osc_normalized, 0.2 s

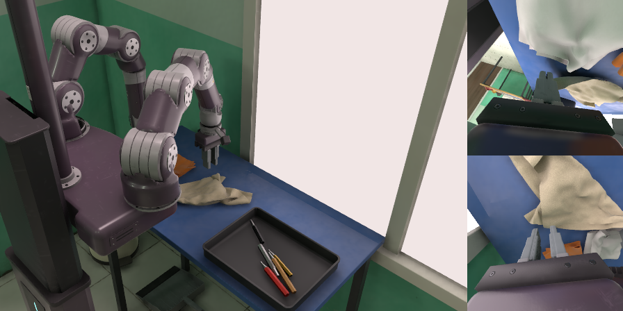R 471 50 78, -4 -1 -100, -100 2 4, 22. L 284 102 53, -24 -57 -79, 97 -13 -20, 2. Base. Camera -444 -913 1041, 60 56 -58, 69 -72 1

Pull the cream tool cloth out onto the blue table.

[0.001, 0.082, -0.132, 0.000, 0.000, 0.000, 0.54, 0.000, 0.000, 0.000, 0.000, 0.000, 0.000, 1.00, 0.000, 0.000, 0.000]
